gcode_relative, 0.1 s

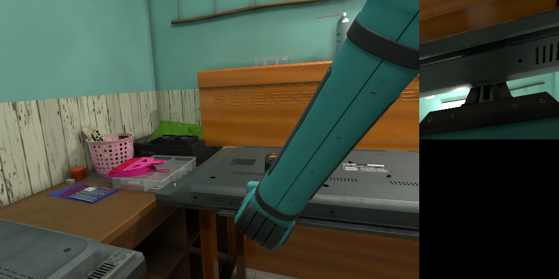R 734 -107 79, 72 -69 -6, 69 72 0, 28. Camera 216 289 320, 90 -38 -20, -40 -92 -5

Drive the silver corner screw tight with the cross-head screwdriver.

G91 G1 X0.0 Y0.0 Z3.0 A0.0 B0.0 C0.0 S0.0
